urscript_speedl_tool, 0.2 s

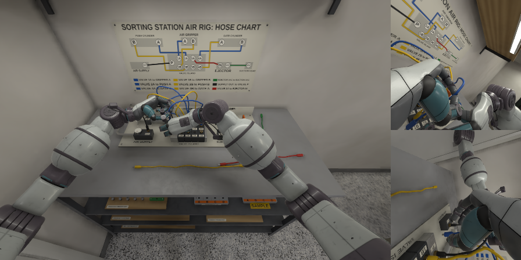R -103 518 523, -36 73 58, -90 -12 -41, 35, tips 21 30 153, 34 86 155, 9 86 154. L -103 431 536, 92 21 -33, -37 20 -91, 0, tips 24 -45 133, 28 -66 135, 9 -56 78. Base. Head 0 45. Camera 666, 0 71 71, 100 0 0

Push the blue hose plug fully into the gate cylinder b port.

speedl(in_tool([-0.032, 0.005, 0.128, -0.02, -0.02, 0.00]), a=5) # right
rq_move(181) # right
set_thumb([0.000, 0.000, 0.000]) # right
set_index([0.000, 0.000, 0.000]) # right
set_middle([0.000, 0.000, 0.000]) # right
speedl(in_tool([0.000, 0.000, 0.000, 0.00, 0.00, 0.00]), a=5) # left
rq_move(255) # left
set_thumb([0.000, 0.000, 0.000]) # left
set_index([0.000, 0.000, 0.000]) # left
set_middle([0.000, 0.000, 0.000]) # left
set_base([0.000, 0.000, 0.00])
set_head([0.00, 0.00])
